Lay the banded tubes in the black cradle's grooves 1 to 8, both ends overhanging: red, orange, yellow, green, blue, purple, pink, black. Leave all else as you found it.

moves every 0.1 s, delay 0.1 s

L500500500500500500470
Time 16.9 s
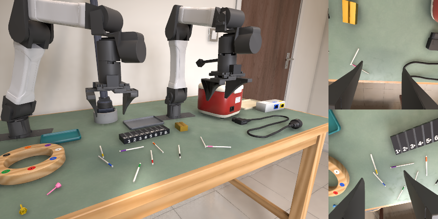C516 R460542389500600500593500536075 L547537418500600500593500536075

R495500499 L496501497
R488500496 L490503492500501500500
R475500493 L480507484500503500500
R462499489 L469512475500504500500
R452499486 L461517468500505501500
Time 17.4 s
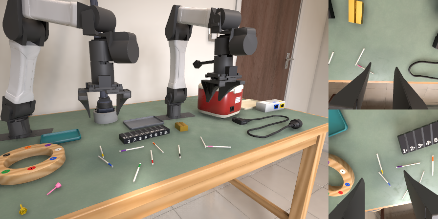C516 R452542386497600499592504539075 L540540412499600500594501533045

R447499485 L456520464500505501500
R443500484 L453521463500505501500
R441500484 L453521464500505500500
R441499484 L453520464500506500500
R443499485500500500500 L453520463500506501500
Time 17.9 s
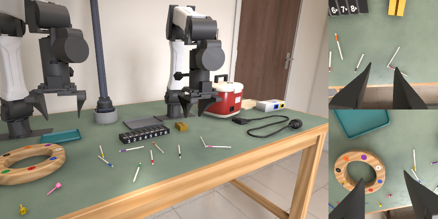C516 R425542378500600500593500536075 L519549395499600500597501525045

R445499485 L452520462500506501500
R448500487 L452521461500505501500
R457501489 L454521463501505501500
R470501492 L457521466501505501500
R482501495 L464519472500505501500
